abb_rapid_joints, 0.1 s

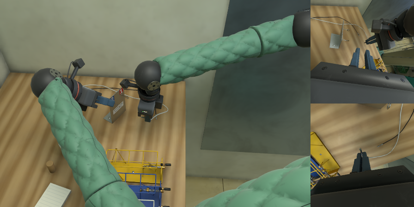R joints 59 -8 -89 68 53 -83 31, 696 339 93, 9 -3 -100, 73 -68 9, 4. L joints 20 39 -6 82 88 -100 121, 743 458 192, -6 -74 -67, -91 -23 33, 16. Torso joints 915. Camera 99 686 891, 58 -37 -73, -53 -85 1
T_ROB_R: MoveAbsJ [58.5,-7.6,-89.1,67.6,53.1,-83.0,30.6], vmax, fine, tool0;
T_ROB_R: g_MoveTo 3.6;
T_ROB_L: MoveAbsJ [20.0,38.9,-5.8,82.4,87.6,-100.3,120.9], vmax, fine, tool0;
T_ROB_L: g_MoveTo 16.2;
Set_torso [915.0];

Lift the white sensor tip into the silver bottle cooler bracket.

T_ROB_R: MoveAbsJ [60.5,-7.3,-91.7,68.3,52.9,-80.1,23.6], vmax, fine, tool0;
T_ROB_R: g_MoveTo 0.0;
